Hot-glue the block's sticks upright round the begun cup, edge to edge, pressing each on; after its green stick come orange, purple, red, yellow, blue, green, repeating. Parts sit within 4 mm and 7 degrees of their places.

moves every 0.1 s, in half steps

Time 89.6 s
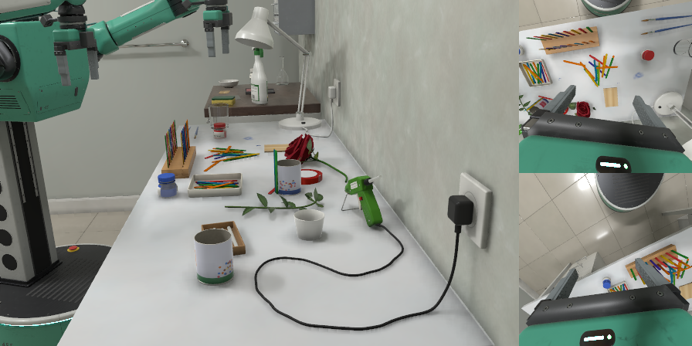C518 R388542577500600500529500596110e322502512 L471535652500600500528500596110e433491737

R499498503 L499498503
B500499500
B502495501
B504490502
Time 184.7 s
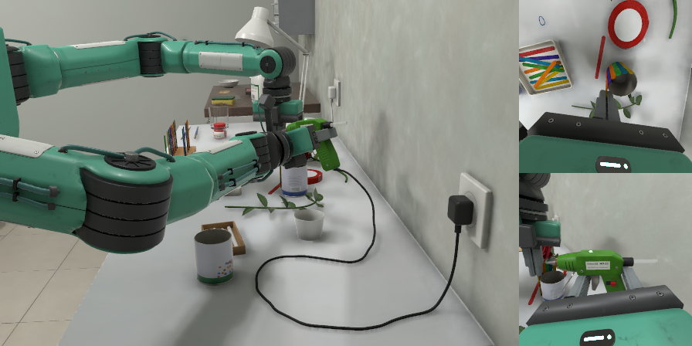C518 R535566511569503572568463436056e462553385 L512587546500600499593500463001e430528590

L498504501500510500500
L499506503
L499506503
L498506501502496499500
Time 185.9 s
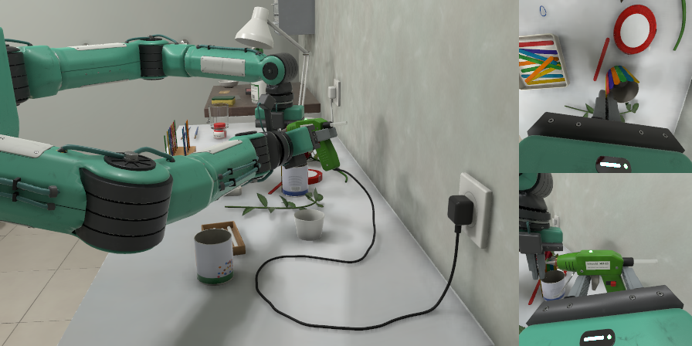C518 R535566511569503572568463436056e462553385 L513591547499600500597501476002e430529590

hold
hold
L497498499
L500504504502498499500
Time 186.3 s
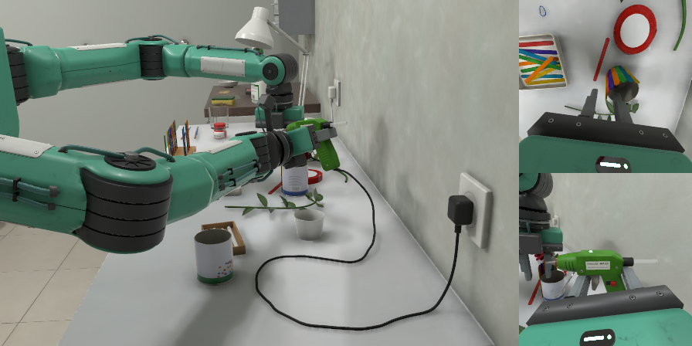C518 R535566511569503572568463436056e462553385 L513591547499600500597501476030e430530590

L502514508502496499500
L503532505502496499500e506508494
L502544503e509510492
L501538502
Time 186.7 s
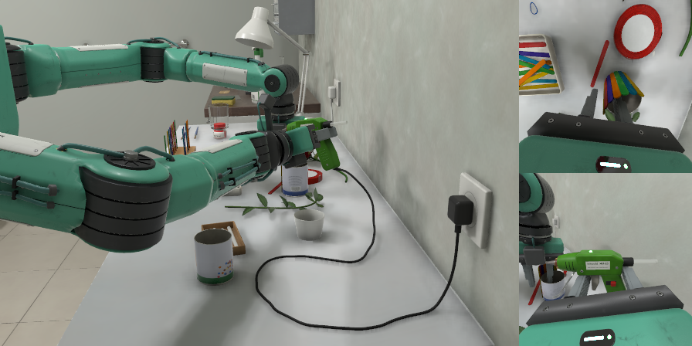C518 R535566511569503572568463436056e462553385 L514599549500600501598501478030e431531590

L498524501
L497508499499498498500
hold
L497496499500500500500
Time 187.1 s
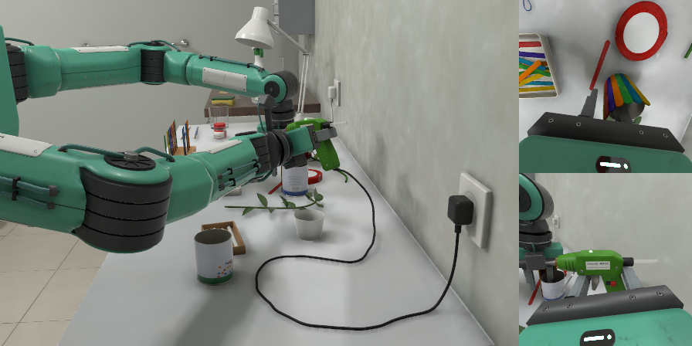C518 R535566511569503572568463436056e462553385 L514601549500600500598500479030e431532590

L499498498
L498498497500500500477
hold
hold
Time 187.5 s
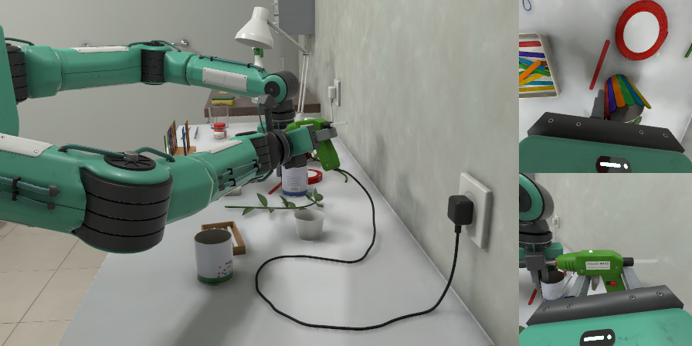C518 R535566511569503572568463436056e462553385 L514601549500600500598500479006e431532590

hold
L500496500500504500500
L498496501500512500500
L498498501500518500500
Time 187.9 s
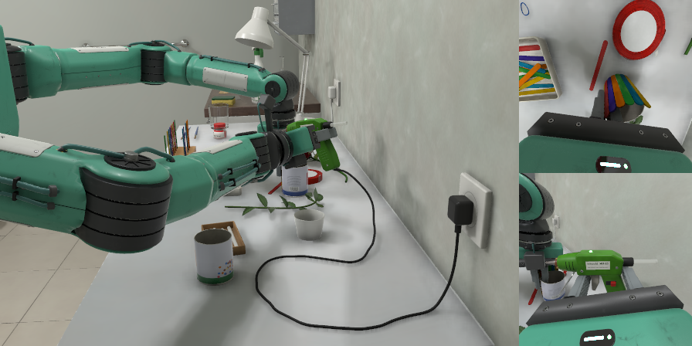C518 R535566511569503572568463436056e462553385 L514601549500600500596500473006e431532590

L499498503502518499500
L499496503502518499500
L499496503500518500500
L498498501500514500500
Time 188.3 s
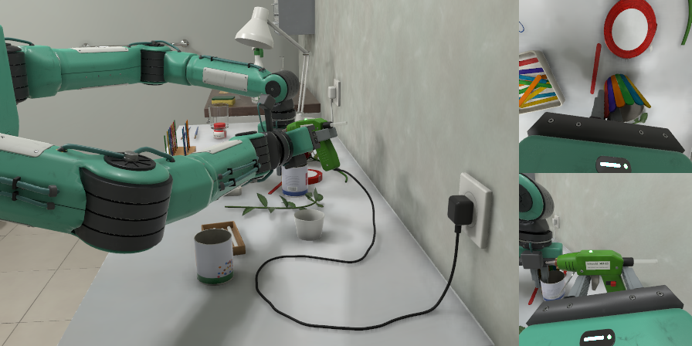C518 R535566511569503572568463436056e462553385 L514601550500600500592500460006e431533590

hold
hold
L499496498500500500500
hold
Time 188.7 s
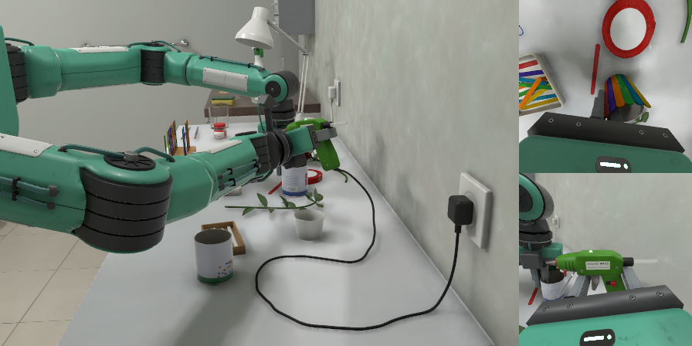C518 R535566511569503572568463436056e462553385 L515601550500600500591500459006e431533590

hold
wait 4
L497496499500500500514
hold
hold
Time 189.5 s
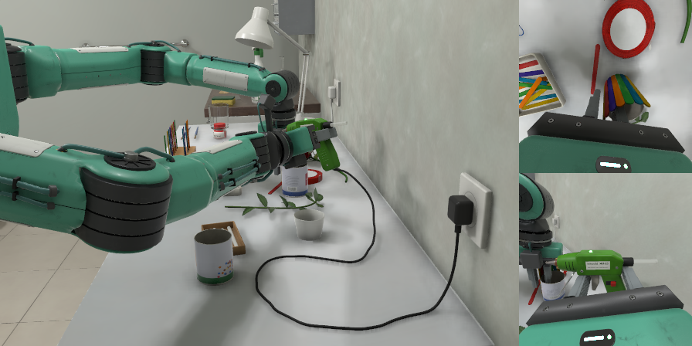C518 R535566511569503572568463436056e462553385 L514601550500600500591500459020e431533590

hold
L498490497
L498478497
L499456498
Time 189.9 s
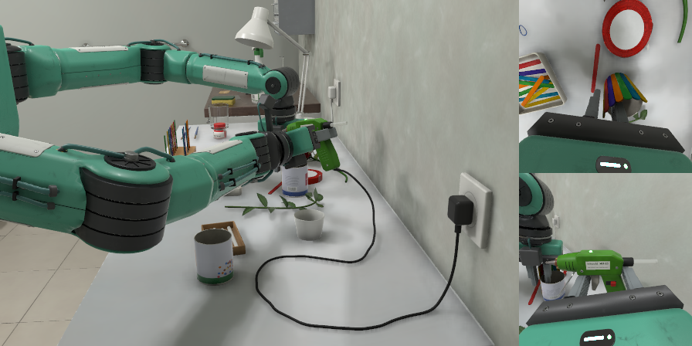C518 R535566511569503572568463436056e462553385 L514599550500600500591500459020e431532590

L497430499
Re500500504 L496410500500498500500e500466500
L494400501502492499500e502462499
L476414514502488499500e484472512
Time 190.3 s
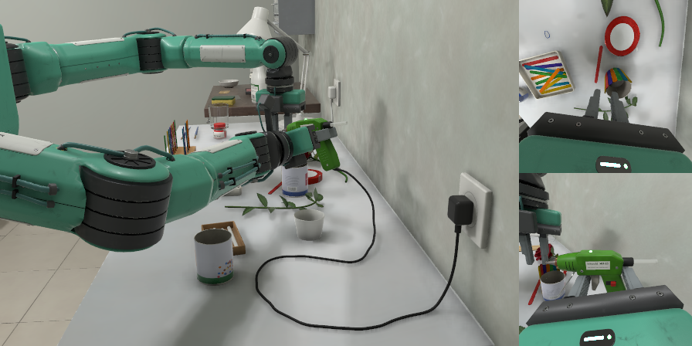C518 R535566511569503572568463436056e462553385 L514582551500600500592500461020e429525591

L446448538500486500500e454486533
L423480558501486502497e432500546
L417492564500488500500e423504547
L414496563500488500500e415504544
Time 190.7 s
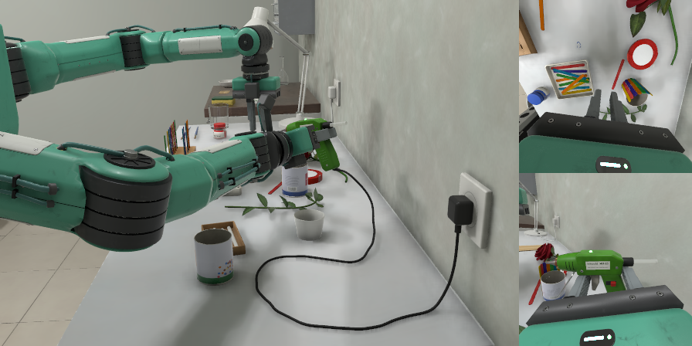C518 R535566511569503572568463437056e462553385 L500575562501600501596500471017e415524601

L415496561503488501500
L415498561503486501500
L416498562501486502500
L417498564501488502500
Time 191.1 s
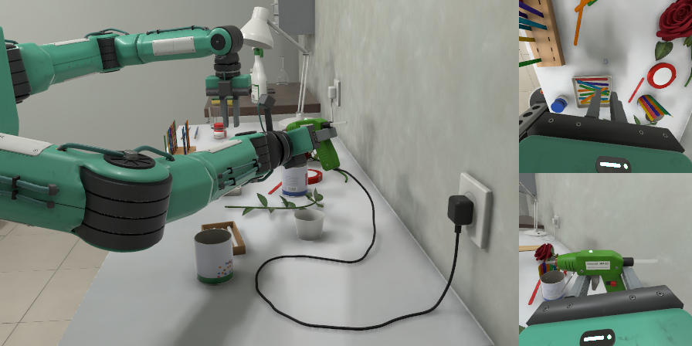C518 R535566511569503572568463436056e462553385 L480575578500600502598500482017e395526609

L417498564500488500500
L416498562500488500500
L414498563503488501500
L418496561503488501500
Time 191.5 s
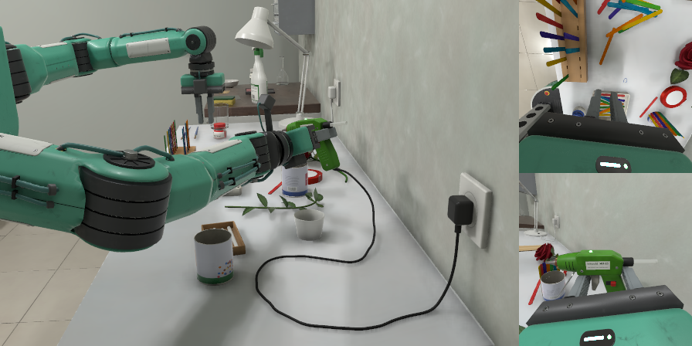C518 R535566511569503572568463436056e462553385 L462575593500600503600500491017e374528613

L418496561500486500500
L420502558500488500500
L426510552501488502500
L448516537503490501500
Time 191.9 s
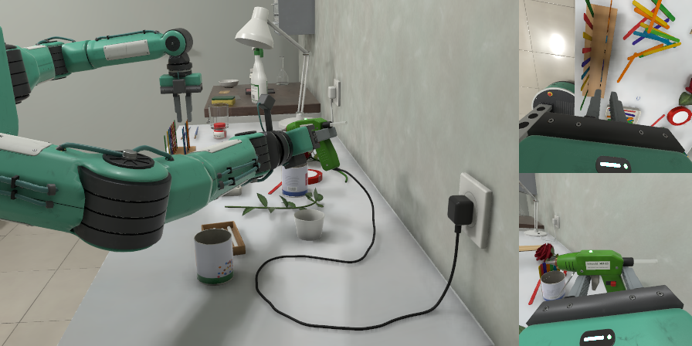C518 R535566511569503572568463436056e462553385 L446577605500600503600500500017e355530612

L476522518502492499500
L495520503500496500500
hold
hold
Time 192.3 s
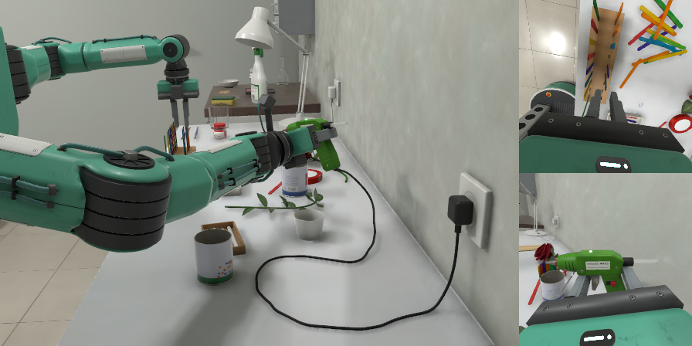C518 R535566511569503572568463436056e462553385 L445580606500600503600500503017e351530612

hold
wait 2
L497514499
L496530498503500501500e503504498
L496538498e504506500
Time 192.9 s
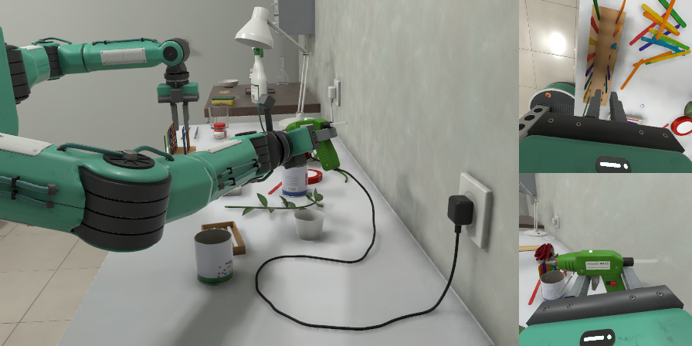C518 R535566511569503572568463436056e462553385 L444584606500600504600500503017e351530612

L499534498
L499520498
hold
hold
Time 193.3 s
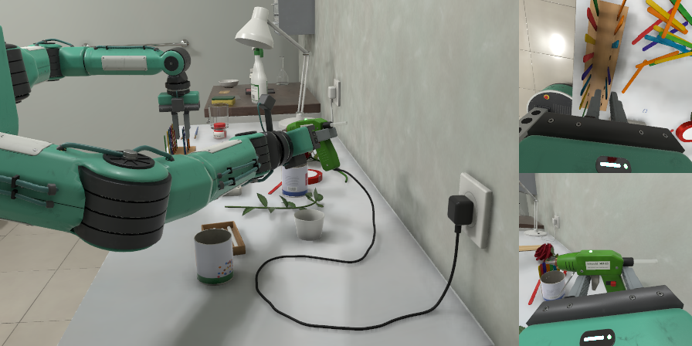C518 R535566511569503572568463436056e462553385 L444589606500600504600500503017e352531612

L496496498502500499483
hold
L499496498500500500500
hold
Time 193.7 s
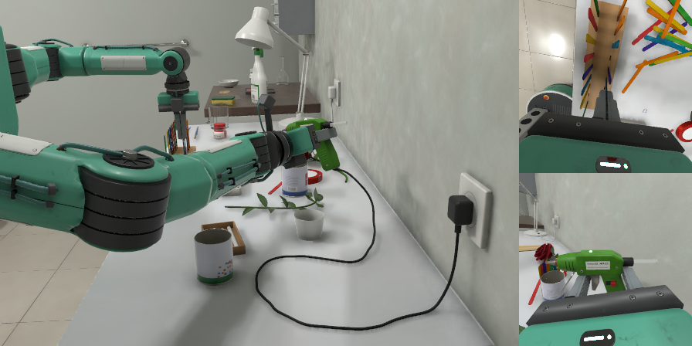C518 R535566511569503572568463436056e462553385 L444589606500600505600500503001e351531612

hold
L497492499497500499500
L497484502495500499500
L497462502
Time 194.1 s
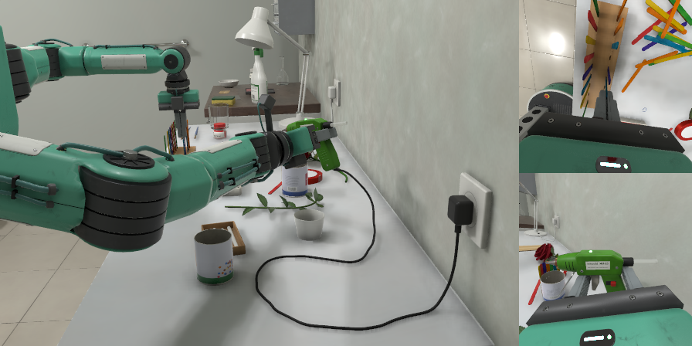C518 R535566511569503572568463436056e462553385 L444587607500600503600500503001e351531612

L497440499
L498416497498502501500
L498396497498504501500
L500388496500508500500
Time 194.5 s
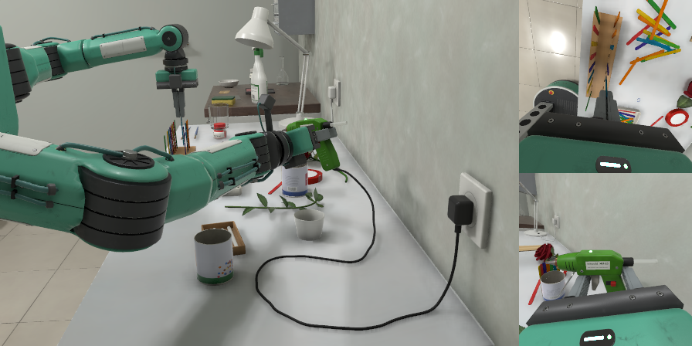C518 R535566511569503572568463436056e462553385 L444570607500600501600500501001e352530612

L503394489500514500500
L524418465500516500500
L546446436500518500500
L561472418501518502500
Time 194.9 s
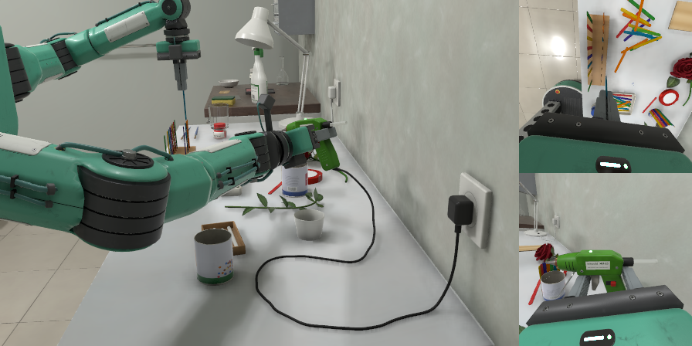C518 R535566511569503572568463436056e462553385 L450552600501600501599500489001e363529613

L565488412500516500500
L564492410500516500500
L564492410500516500500
L565494412499516498500e590480485
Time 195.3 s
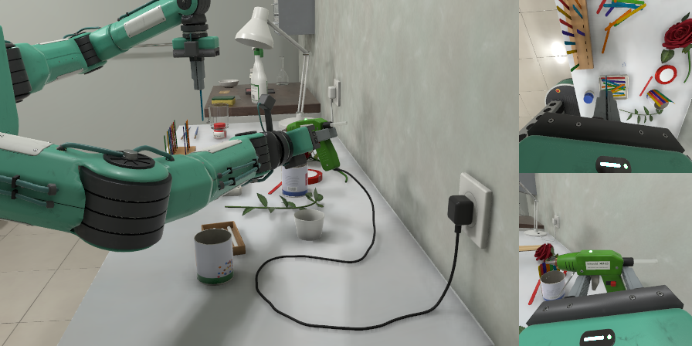C518 R535566511569503572568463436056e462553385 L464551580500600502597501477001e382526612

L565494412497516499500e590478480
L564492410500514500500e590474476
L565494409500514500500e593478469
L565492412499516498500e595486464
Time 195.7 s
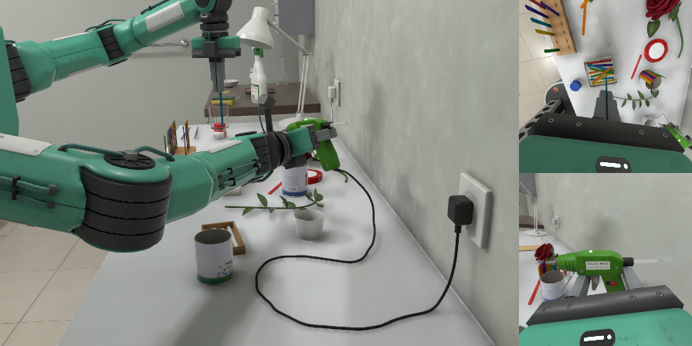C518 R535566511569503572568463436056e462553385 L478550561500600501594501466001e402520606

L565492412499516498500e592486459
L564494410499516498500
L564492410500516500500
L565494412500516500500
